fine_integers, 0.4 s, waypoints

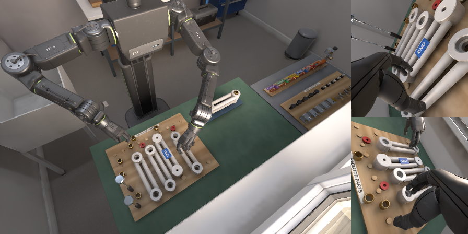R 424 -316 913, 0 0 -100, 83 55 0, 54, tips 13 6 105, 20 72 106, 5 72 106, -8 34 55, -18 33 50. L 622 -71 865, 34 -1 -94, 1 100 0, 60, tips 12 -3 105, 20 -75 106, 5 -76 105, -8 -34 56, -18 -33 50. Base. Camera 854 -307 1642, -45 31 -84, 54 84 2
42391,-31611,91268,14861,27663,-8,5416,1263,566,10470,2024,7249,10582,534,7235,10558,-809,3415,5508,-1832,3298,4996,62209,-7132,86528,191,27903,-95,6016,1230,-278,10457,2041,-7538,10552,533,-7571,10515,-811,-3381,5570,-1758,-3271,5008,0,0,0

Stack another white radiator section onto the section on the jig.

42389,-31595,91270,14854,27666,-2,5452,1270,575,10472,2022,7268,10581,531,7254,10561,-815,3416,5437,-1821,3299,5007,62001,-7140,80906,194,27902,-97,5991,1236,-286,10459,2038,-7556,10551,558,-7539,10516,-813,-3361,5538,-1738,-3269,5022,8,-2,-1
